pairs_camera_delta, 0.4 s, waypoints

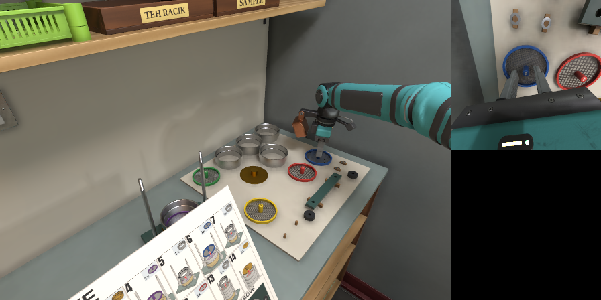R 358 4 985, 3 83 56, -40 52 -75, 32. Base. Camera 1407, -3 -83 -56

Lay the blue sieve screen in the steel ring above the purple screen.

position x=+0 y=+12 z=+8 rotation rx=+0.1 ry=+0.0 rz=+0.0 | base forward=+0 left=+0 turn_left=+0.0
